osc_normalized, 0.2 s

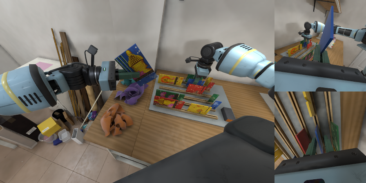R 526 -541 67, 0 0 -100, 81 -59 0, 26. L 474 -127 279, -21 -98 -4, -98 21 0, 3. Base. Camera 190 -27 506, 64 -23 -73, -34 -94 0

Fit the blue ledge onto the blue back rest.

[-0.002, 0.007, -0.002, 0.000, 0.000, 0.000, 1.00, 0.000, 0.000, 0.000, 0.000, 0.000, 0.000, 1.00, 0.000, 0.000, 0.000]
